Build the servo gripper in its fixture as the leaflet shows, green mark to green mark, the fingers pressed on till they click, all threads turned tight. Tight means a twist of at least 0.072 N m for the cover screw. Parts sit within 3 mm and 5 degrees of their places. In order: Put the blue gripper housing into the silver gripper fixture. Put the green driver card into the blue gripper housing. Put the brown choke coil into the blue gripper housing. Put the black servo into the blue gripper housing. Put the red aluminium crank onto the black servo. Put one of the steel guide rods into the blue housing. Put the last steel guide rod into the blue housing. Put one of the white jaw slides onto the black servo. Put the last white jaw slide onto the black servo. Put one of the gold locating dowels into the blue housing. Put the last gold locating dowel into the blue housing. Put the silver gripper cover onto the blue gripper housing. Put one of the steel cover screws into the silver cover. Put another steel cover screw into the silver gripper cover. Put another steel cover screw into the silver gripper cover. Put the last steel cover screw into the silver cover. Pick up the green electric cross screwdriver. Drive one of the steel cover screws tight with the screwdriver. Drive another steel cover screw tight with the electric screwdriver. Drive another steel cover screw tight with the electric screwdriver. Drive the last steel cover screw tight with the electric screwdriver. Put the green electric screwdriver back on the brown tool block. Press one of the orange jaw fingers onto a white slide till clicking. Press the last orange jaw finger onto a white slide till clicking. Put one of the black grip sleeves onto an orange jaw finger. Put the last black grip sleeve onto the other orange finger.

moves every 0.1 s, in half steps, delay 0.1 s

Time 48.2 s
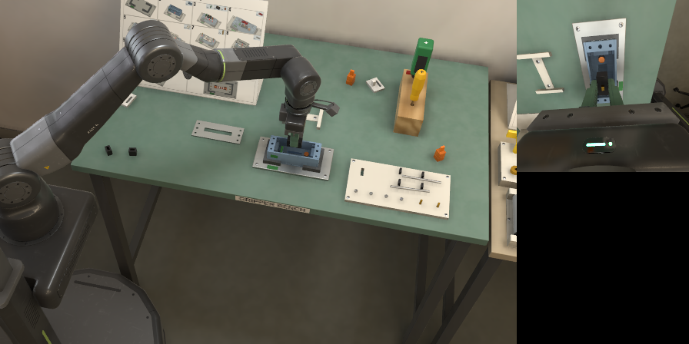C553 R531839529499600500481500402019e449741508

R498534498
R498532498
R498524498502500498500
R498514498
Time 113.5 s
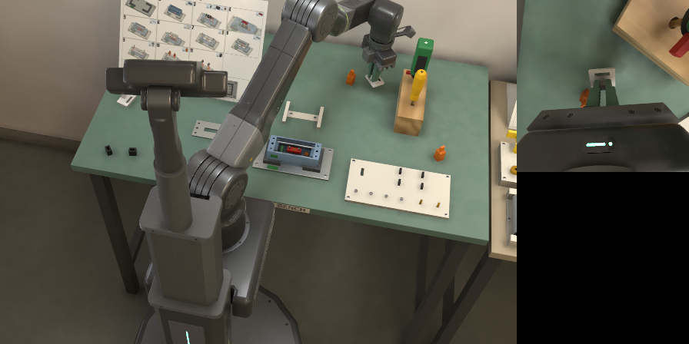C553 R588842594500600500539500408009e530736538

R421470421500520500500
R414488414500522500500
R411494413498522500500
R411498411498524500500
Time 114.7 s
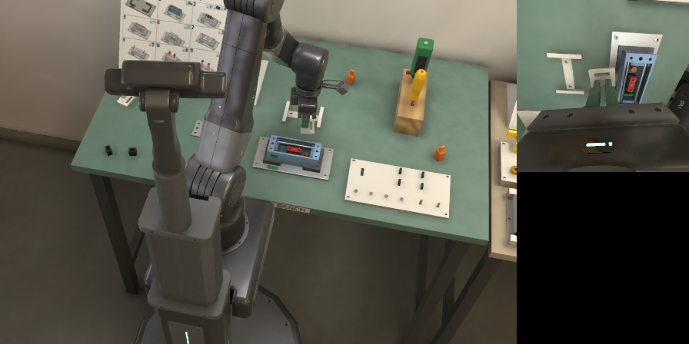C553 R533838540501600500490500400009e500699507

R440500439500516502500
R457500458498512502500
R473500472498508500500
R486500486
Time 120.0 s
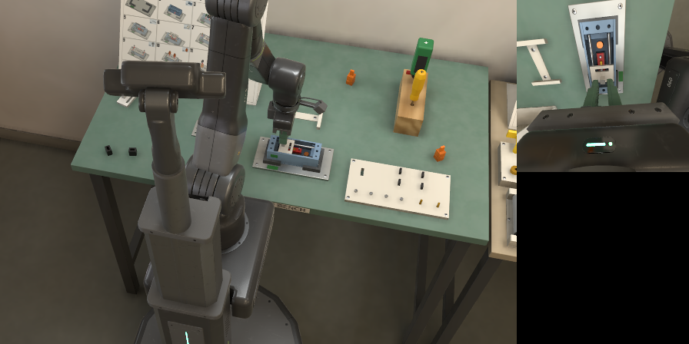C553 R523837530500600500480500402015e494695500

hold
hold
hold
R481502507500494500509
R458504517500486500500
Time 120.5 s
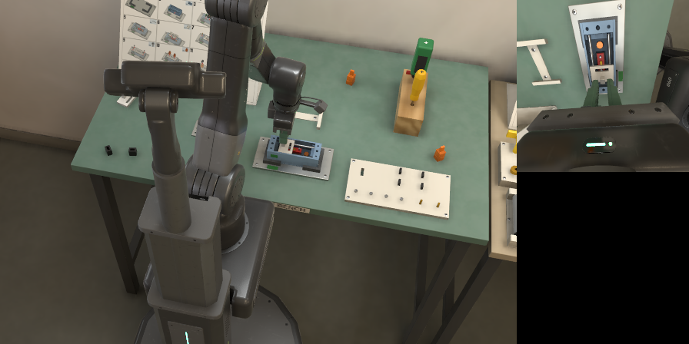C553 R523837530500600500481500402015e493696500

R428506532500478500500
R405508541500470500500
R390508546500466500500
R384510547500462502500
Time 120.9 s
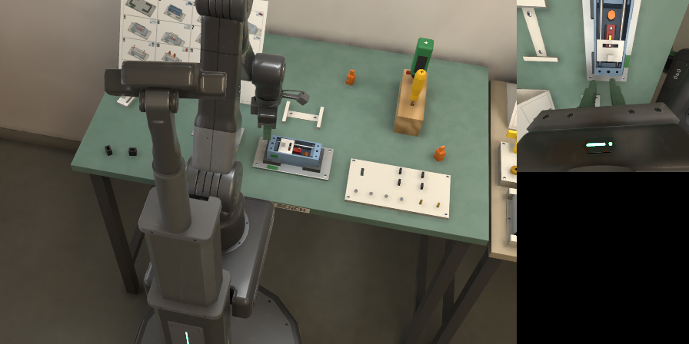C553 R507838538501600500499500400024e484696504

R382510549500462502500
R382510551500462502500
R381510551500462502500
R381510551500462502500
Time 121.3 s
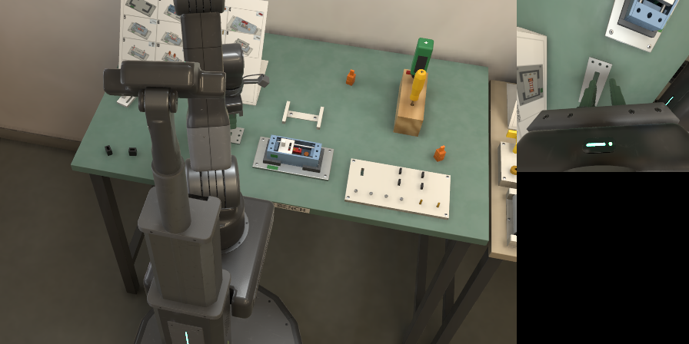C553 R481840549501600500526499404024e470699510

R382510549500462502500
R384510549500462502500
R384510551500462502500
R382510551500462502500
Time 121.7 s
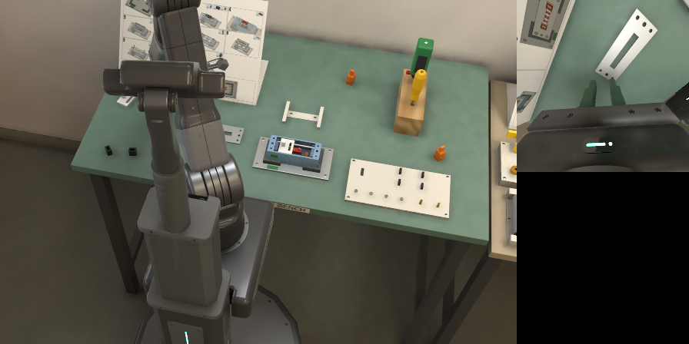C553 R456843559501600500552499415024e456704515

R382510551500462502500
R384510551500462502500
R384508549500462502500
R388508548500464502500
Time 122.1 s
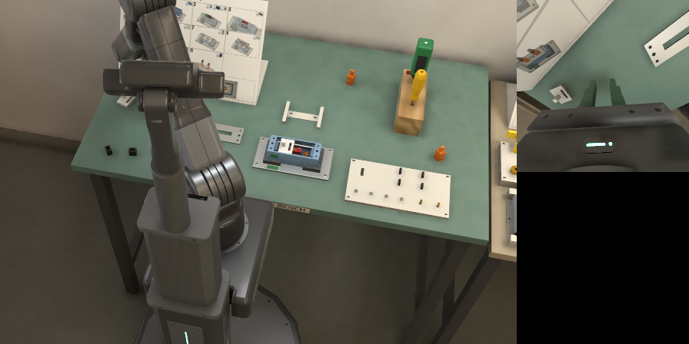C553 R431845571501600500574499433024e443712520

R401508542500468502500
R418506535500474500500
R443504523500480500500
R464502514500488502500
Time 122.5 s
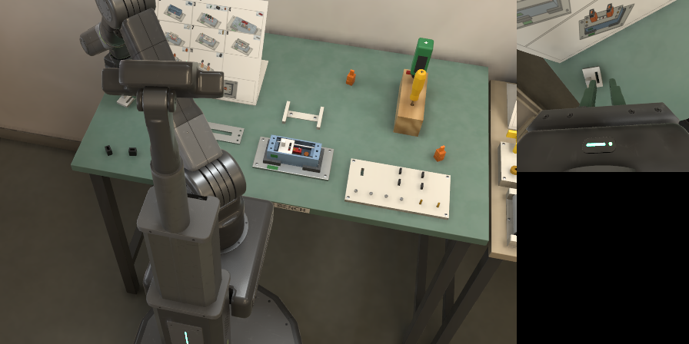C553 R411847580501600499587499451024e434719524

R483500507502494502500
hold
hold
hold
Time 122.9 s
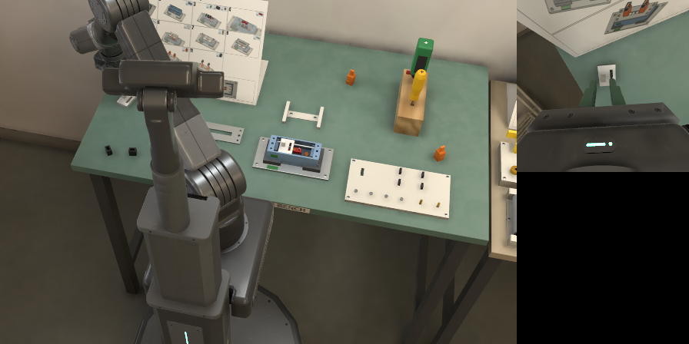C553 R407847581501600500589499454024e432720524

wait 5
R504496497
hold
hold
hold
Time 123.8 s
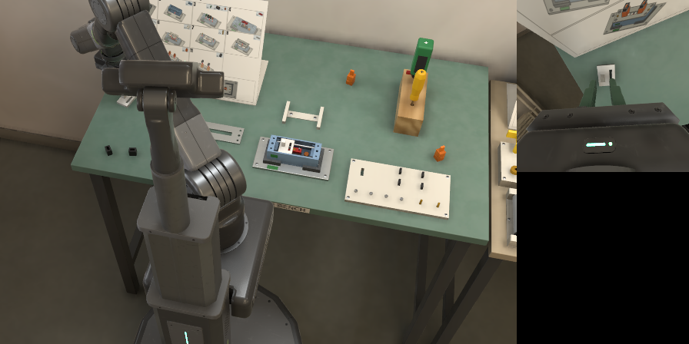C553 R408847581501600500589500454024e433720524

R502514502
R503526504498502502500
R502530502
R502524500500500500500
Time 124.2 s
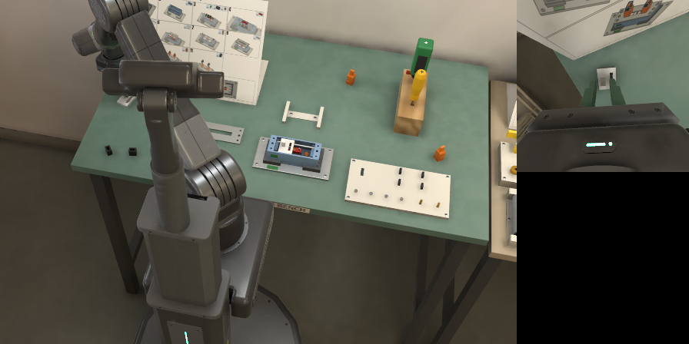C553 R408852582500600499589500453024e432723526

R502514498
hold
hold
R502498498500500502476
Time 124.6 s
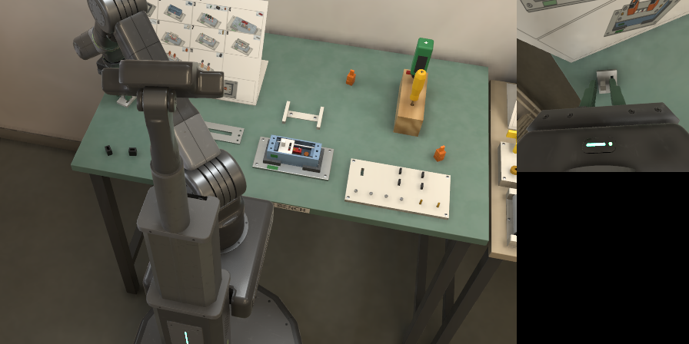C553 R408854582500600500589500454024e431724527

hold
hold
hold
hold
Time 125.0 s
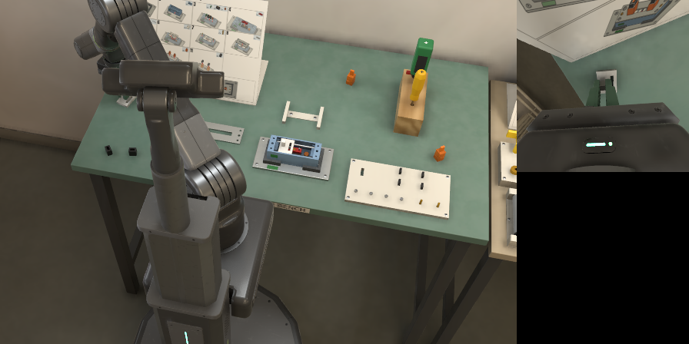C553 R408854582500600500589500454009e431724527

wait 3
R502494498
R502478498
R502454498
R507424495500504500500
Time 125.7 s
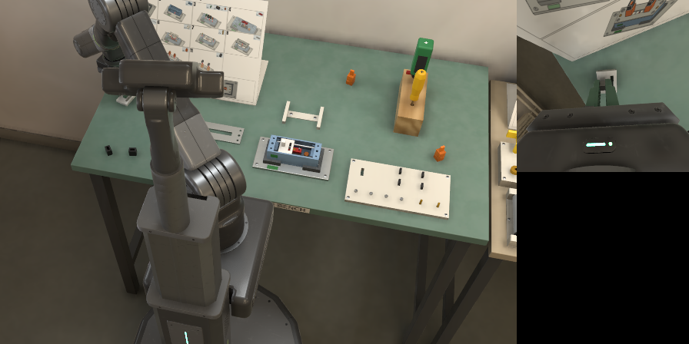C553 R408849582499600500589500454009e432721525

R521402491500512498500
R551406478500532498500
R582426465500552500500
R604458455500564500500
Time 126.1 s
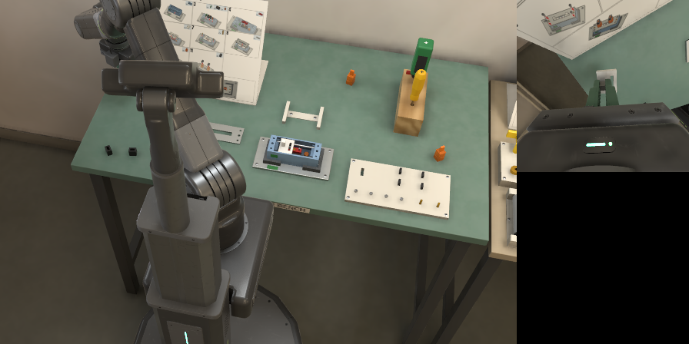C553 R418831578500600500576500435009e444708515

R614484452500570500500
R616496451500572500500
R616498449500572498500
R616498449500572498500
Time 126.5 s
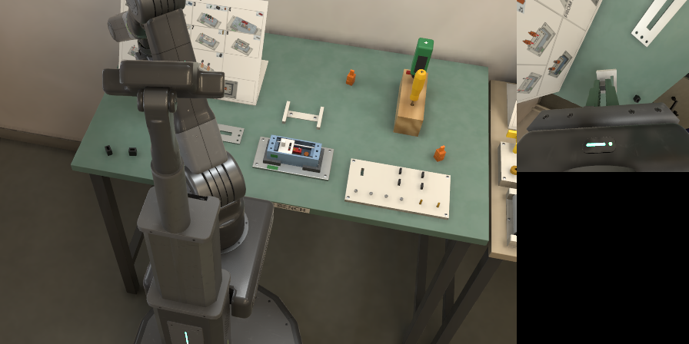C553 R442829567499600500533500405009e457700508

R618498451500572498500
R618498451500572500500
R616500451500572500500
R616500451500572498500
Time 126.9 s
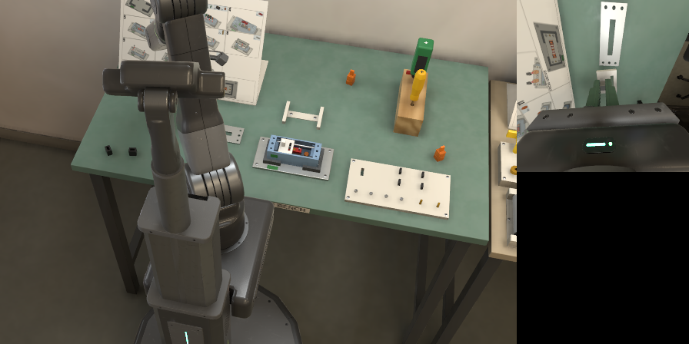C553 R467829557499600500479500402009e468696501

R618498451500572498500
R618498451500572498500
R616498451500574498500
R616500451500572498500
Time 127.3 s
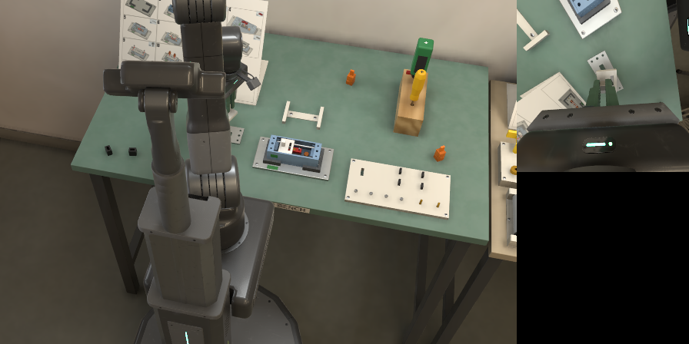C553 R492828546499600500431500428009e479693496

R618500451500572498500
R618498453500572498500
R616500453500572498500
R616504453500572498500
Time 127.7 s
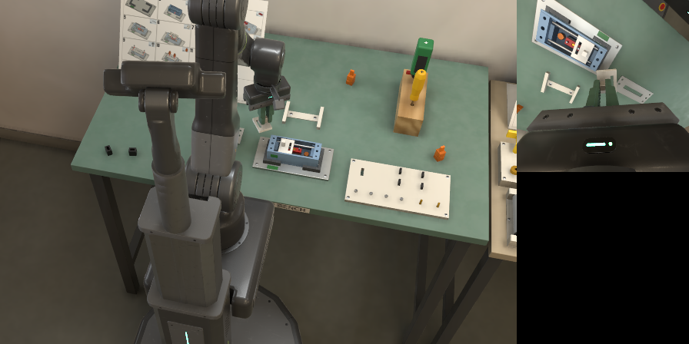C553 R517828536499600501404499473009e488693493

R612510454498570498500
R593526461498558498500
R571540473500542498500
R540542486500522498500
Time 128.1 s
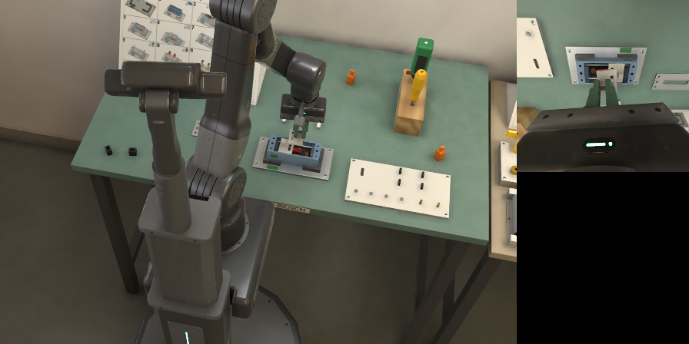C553 R536834527499600501401499517009e500695497

R515534496500508498500
R502518500
R500506500
hold
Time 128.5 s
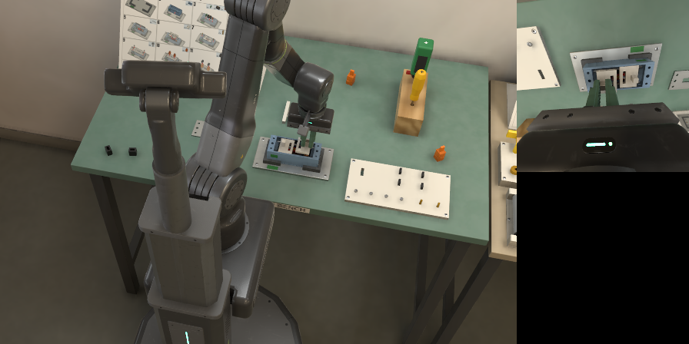C553 R539838526500600501402500520009e504698501

hold
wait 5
R496500501
hold
hold
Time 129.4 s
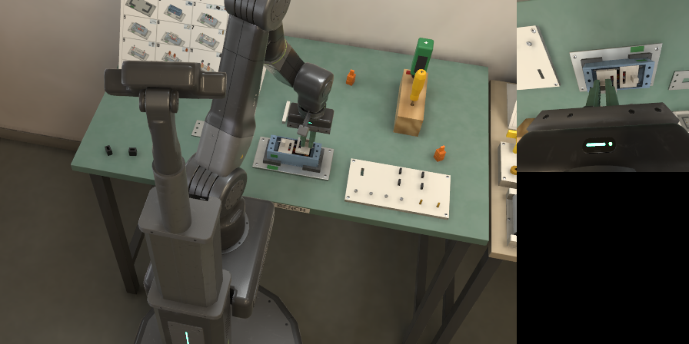C553 R538839527500600501402500520009e503698501

hold
R498502500504500499500
R498504500510500496500
R500504500512500496500
R500504500510500498500
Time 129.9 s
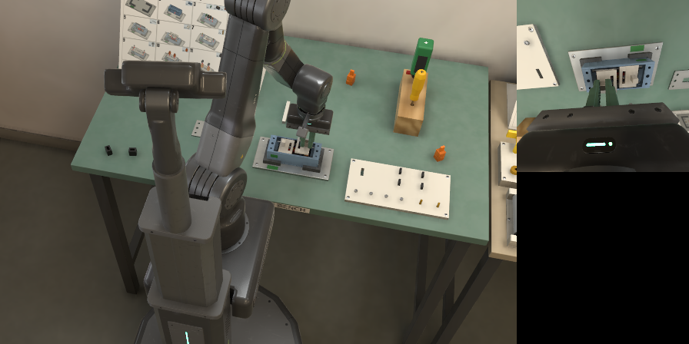C553 R538839527501600505402500520009e504698501

R500506500
R498506498
hold
R497500496
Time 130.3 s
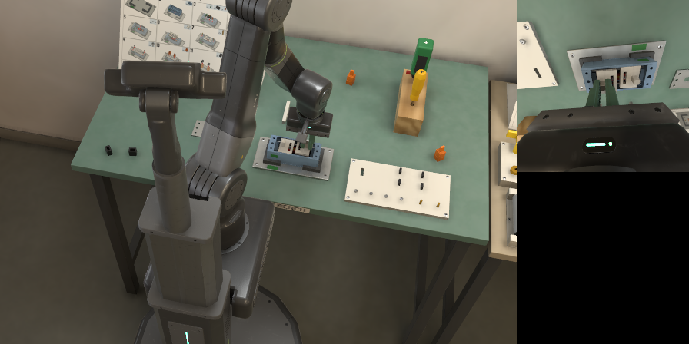C553 R538841527501600508402500520009e504698501

R499502496
R500504498498500500500
R498504500494500501500
R498504500492500501500
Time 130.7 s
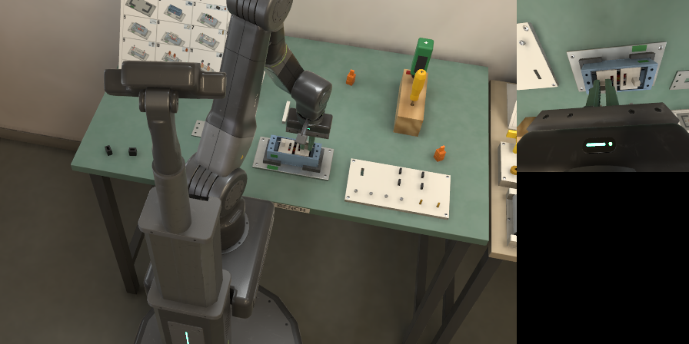C553 R538841526501600507402500520009e505699502

R500504500492500501500
R500504500492500501500
R500504500494500501500
R498504500
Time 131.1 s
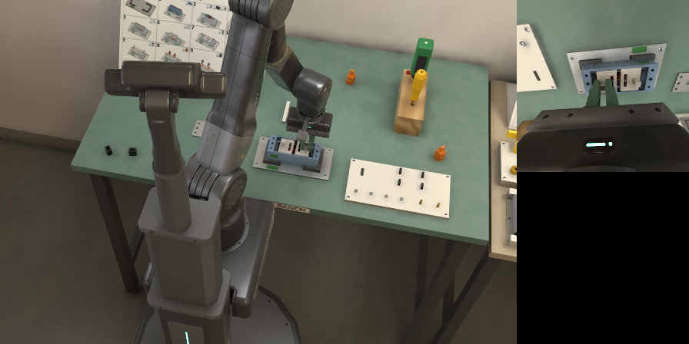C553 R538842527500600501402500520009e506700505

hold
hold
hold
R500500498500500500510
R500500498500500500506
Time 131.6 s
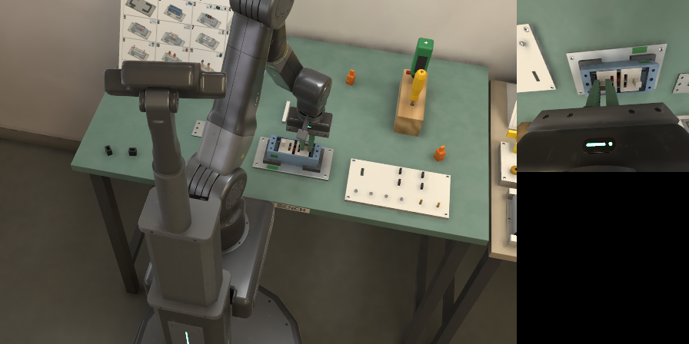C553 R538843527500600500402500520009e506700505

hold
hold
hold
hold
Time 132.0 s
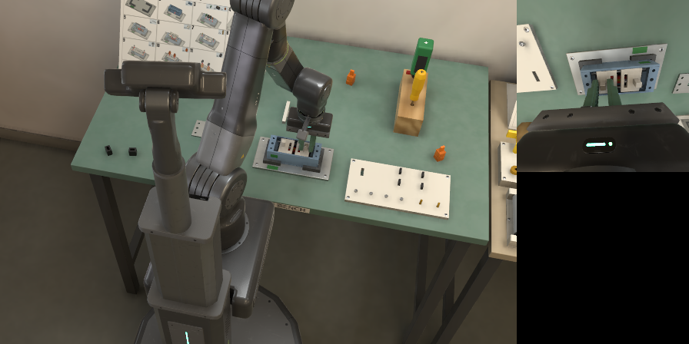C553 R538843527500600500402500520015e506700505

R498492500
R498478500
R498470500
R500472498
R500482498
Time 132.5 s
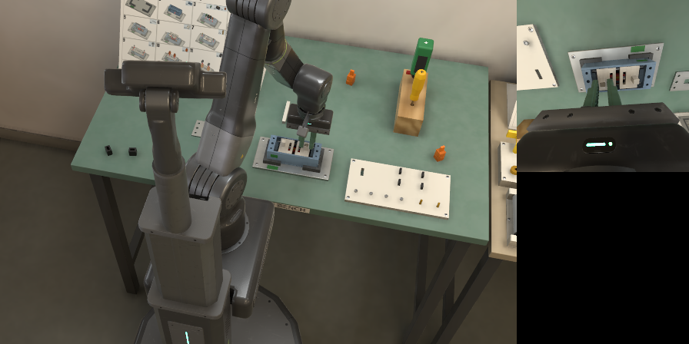C553 R538838527500600500402500520015e503698501

hold
R498498498
hold
hold
hold
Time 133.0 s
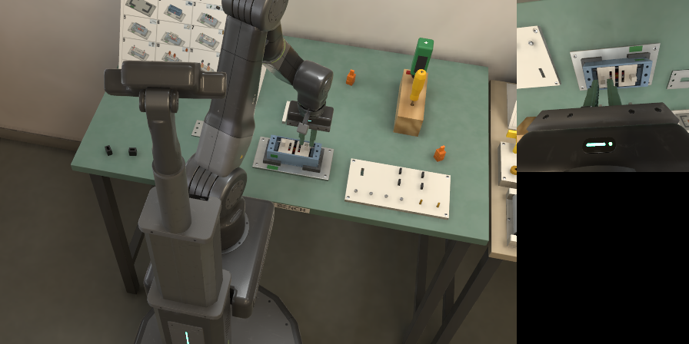C553 R538837527500600500402500520015e502697500

R519498491500504500505
R544498481500508500500
R572500466500514500500
R594500455500520500500
R611498446500522498500
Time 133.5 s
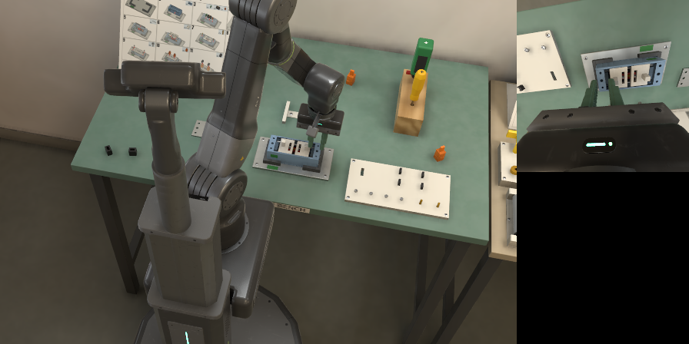C553 R549837522499600500404499528020e511699498

R617498443500524498500
R617498443500524498500
R617500445500524498500
R617498445498522498500
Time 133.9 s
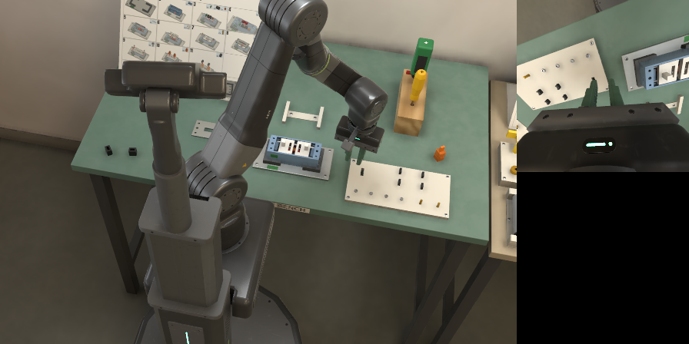C553 R574837510500600501410499544020e525703494

R619498445498522498500
R617502443500524498500
R611508446500524498500
R594524455500520498500
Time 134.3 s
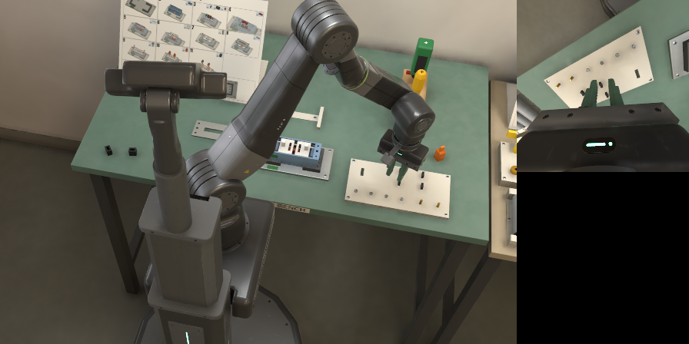C553 R600837498500600501419499559020e541710489

R570538467498514498500
R538542482
R513534494500502498500
R502518500
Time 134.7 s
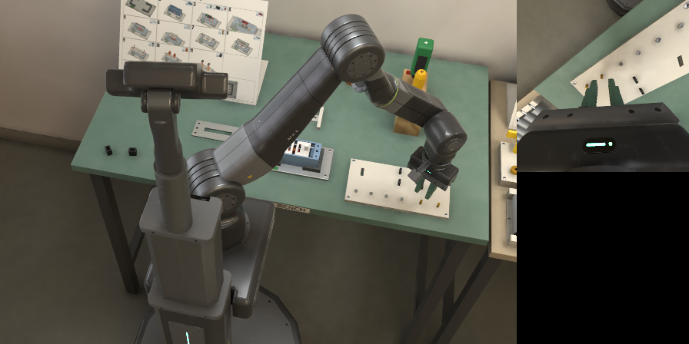C553 R613845492500600500425500566020e550718488

hold
R498498500500500500500
hold
hold
hold
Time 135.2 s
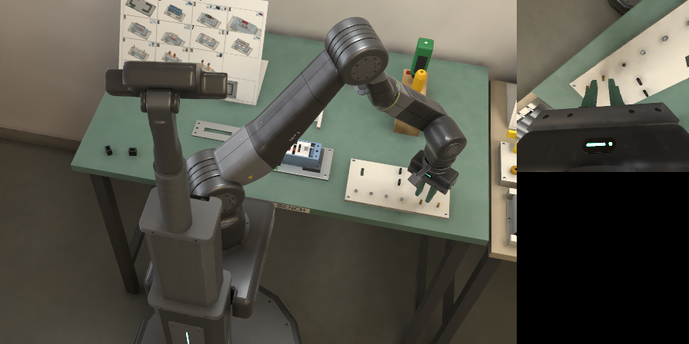C553 R613847492500600500425500566020e551719488

hold
R496512499
R496526499
R498528498
R498522498
R498512498
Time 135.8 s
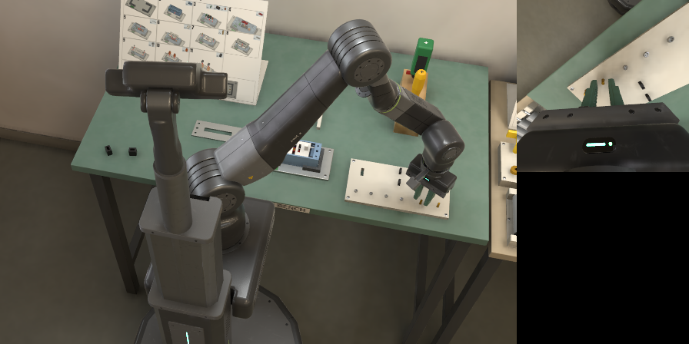C553 R613851491500600500425500566020e554721489

hold
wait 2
R498498500500500500480
hold
hold
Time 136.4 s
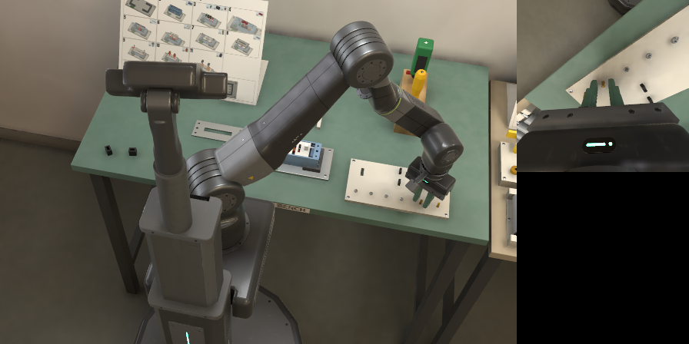C553 R613853491500600500425500566020e554722489

hold
hold
hold
hold
hold
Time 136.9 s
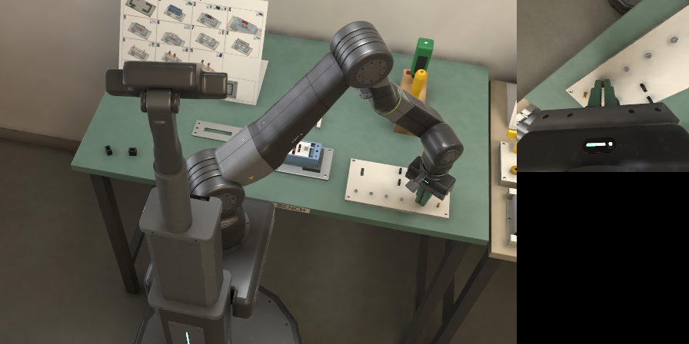C553 R613853491500600500425500566005e554722489

R498492500
R498476500
R483464507500496500500
R458460519500492500500
R428466534500486500500
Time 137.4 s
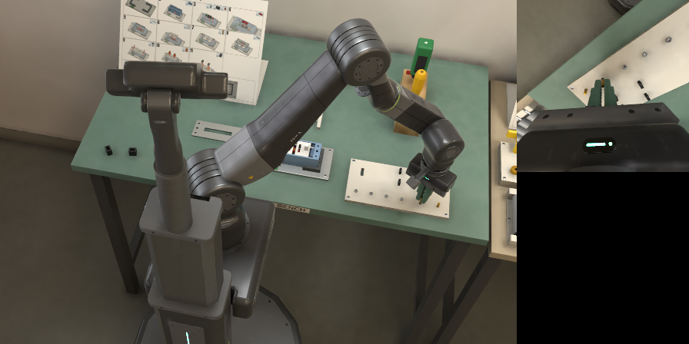C553 R610847492500600500423500564005e549717489

R402474548500480500500
R389482554500476500500
R385484555500474500500
R385486555500474502500
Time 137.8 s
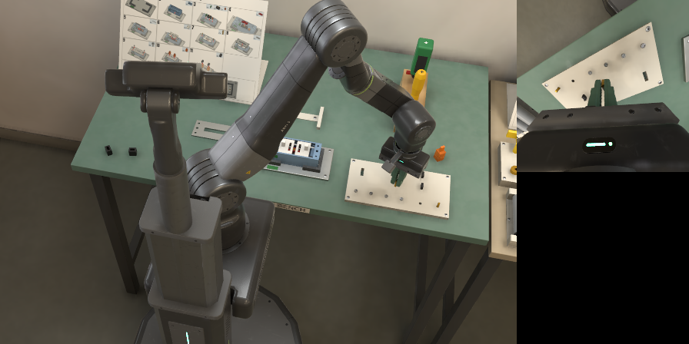C553 R590842503501600500415501552005e534708494

R385486555500476502500
R387486556500476500500
R387486556500474500500
R395488551500476502500
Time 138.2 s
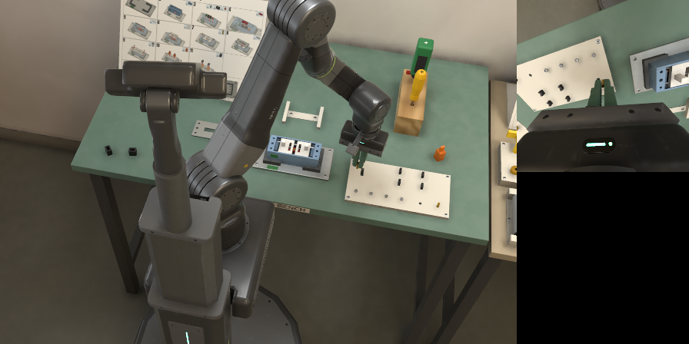C553 R566839515501600499406501535005e518701499

R408490543502480502500
R428492534502486502500
R451494524500490502500
R474496514500494502500
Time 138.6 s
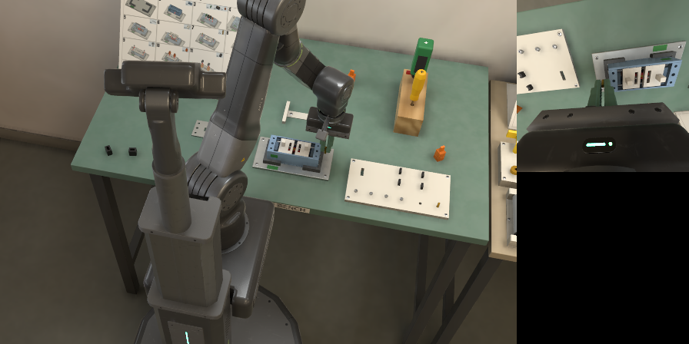C553 R548838524501600500402501522005e508699500

R489498506
hold
hold
hold
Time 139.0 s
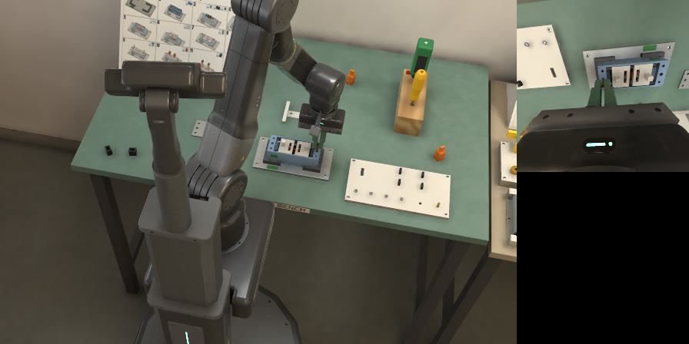C553 R546837525500600500402500520005e507698500

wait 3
R498504500
R498510500
R498516500
R498518498
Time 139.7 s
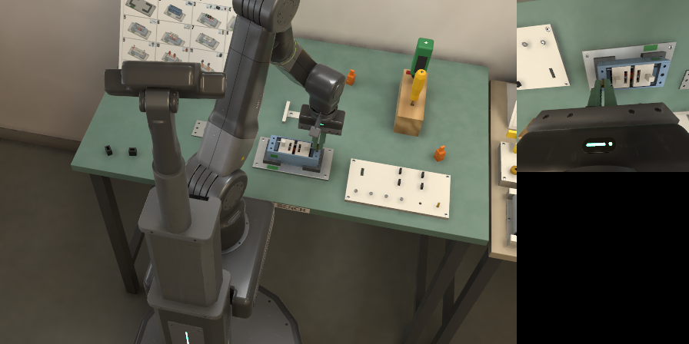C553 R546839525500600500402500520005e508699502

R500520498
R500518498
R498510500
R498502500
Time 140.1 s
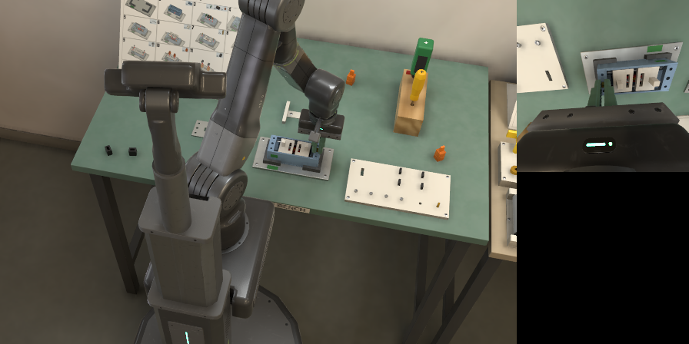C553 R546843525500600500402500520005e510701505

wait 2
R500500498500500500510
R500500498500500500508
R498500498
hold
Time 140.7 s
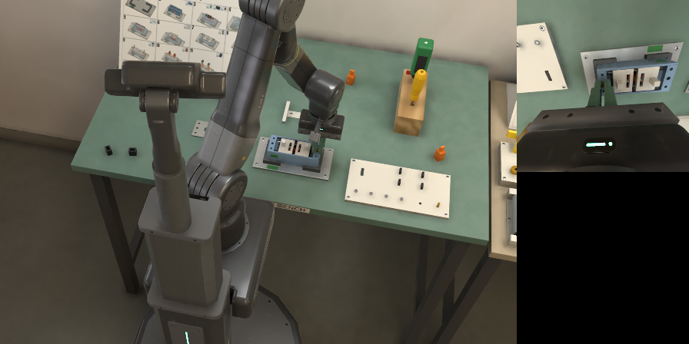C553 R546843525500600500402500520006e510701505

hold
hold
R500492498
R500482498
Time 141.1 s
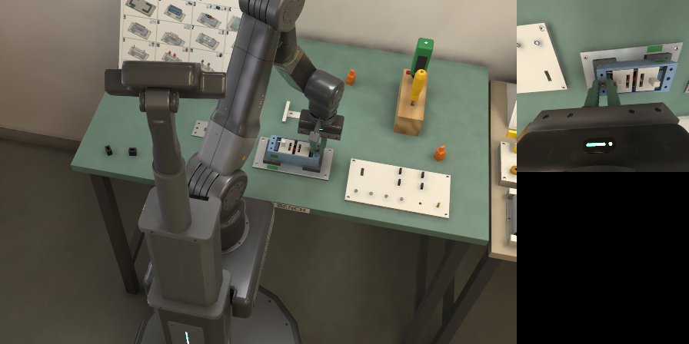C553 R546843525500600500402500520013e510701505

R498476500
R498478500
R498484500
hold
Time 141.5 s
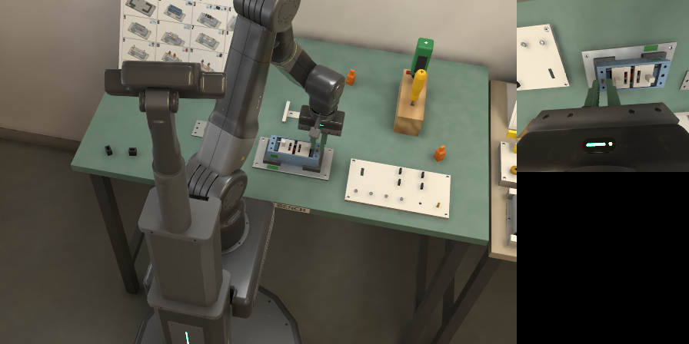C553 R546838525500600500402500520013e507699501

hold
R500500498
hold
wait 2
R509486494500498500507
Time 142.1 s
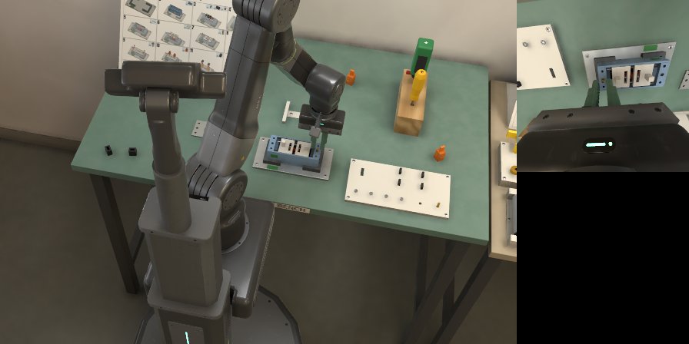C553 R546838525500600500402500520013e507699501

R524472488500494500500
R556474473500490500500
R585482460500484500500
R604492451500480500500
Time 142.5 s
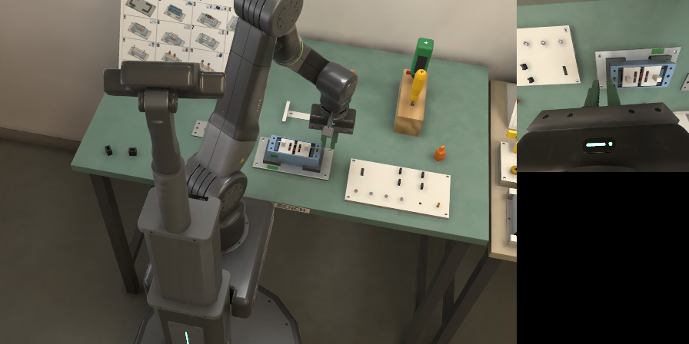C553 R557834520500600500401500513020e511698496

R609496448500478498500
R613498448500478498500
R613498448500478498500
R613500448500478498500
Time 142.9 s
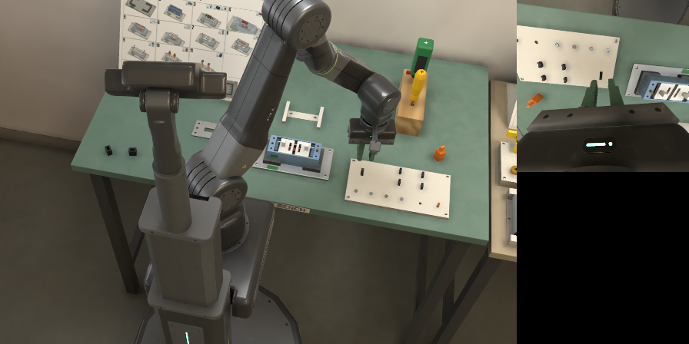C553 R581833509500600501400500497020e525702493

R611500448498478498500
R611498448498478498500
R609500448500478498500
R608510451500478500500
